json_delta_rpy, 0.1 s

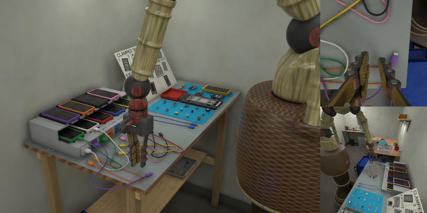R 481 223 46, 1 -2 -100, -100 0 -1, 18. Base. Camera -38 994 662, 45 -80 -40, -87 -50 1

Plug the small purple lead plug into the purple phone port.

{"arm": {"position": {"x": -8.7, "y": 1.3, "z": -2.2}, "rotation": {"roll": 0.1, "pitch": 0.3, "yaw": -4.5}}}
